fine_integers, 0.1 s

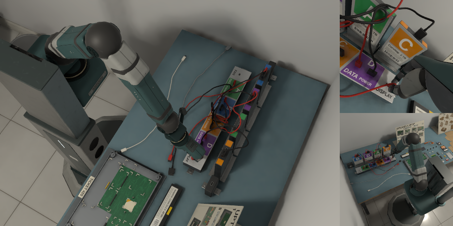R 23 -521 70, 2 14 -99, -11 -98 -14, 0, tips 15 38 124, 16 57 125, 7 46 63. Base. Camera -406 -781 1431, 35 28 -89, 49 -87 -7
2349,-52119,6954,-29973,1606,-180,0,1465,3843,12415,1598,5663,12523,667,4555,6308,0,0,0

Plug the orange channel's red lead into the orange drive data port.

2736,-52086,6990,-29978,1475,-167,0,1550,4781,12106,1746,4735,12190,665,4562,6307,-7,0,1
